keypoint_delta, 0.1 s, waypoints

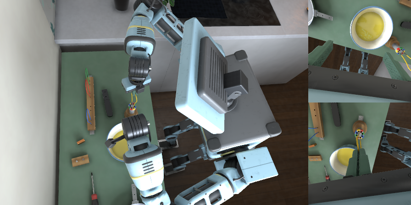R 36 874 431, -1 100 -1, 89 1 46, 2. L 31 845 198, 0 100 0, -23 0 97, 110. Base. Camera 1987, 13 91 40, 99 -14 0

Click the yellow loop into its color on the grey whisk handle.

R499505501504500502496500498 L500500500500500499500499499 B500500500
